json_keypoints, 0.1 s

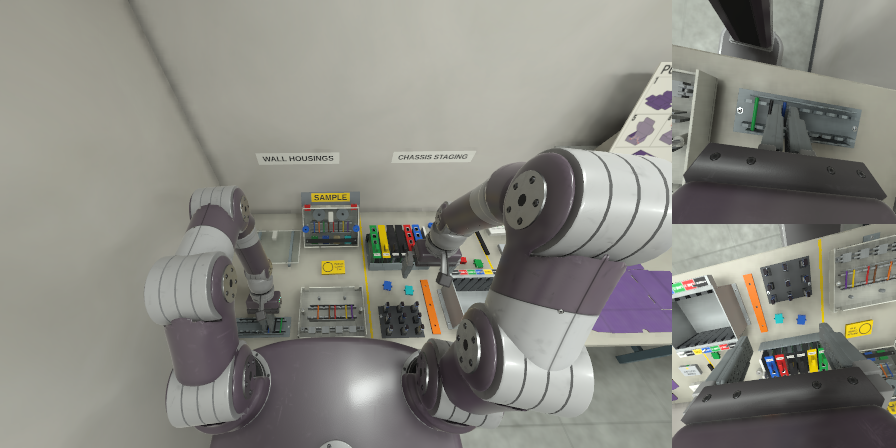R 321 -238 255, 0 0 -100, 0 100 0, 94. L 249 219 29, -43 0 -90, -2 100 1, 10. Base. Head 0 52. Camera 18 0 846, 62 0 -78, 0 -100 0
{"right": {"points": [321.6, -237.9, 375.0, 321.4, -295.0, 255.1, 321.4, -181.0, 255.0]}, "left": {"points": [300.6, 218.6, 137.5, 248.8, 233.8, 29.3, 249.4, 203.7, 28.9]}, "base": [0.0, 0.0, 0.000], "head": [-0.001, 0.899]}

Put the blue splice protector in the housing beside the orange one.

{"right": {"points": [321.1, -237.9, 375.0, 321.0, -295.1, 255.1, 321.0, -181.1, 255.0]}, "left": {"points": [299.7, 218.6, 137.0, 248.6, 233.7, 28.5, 249.2, 203.7, 28.2]}, "base": [-0.1, 0.1, 0.001]}
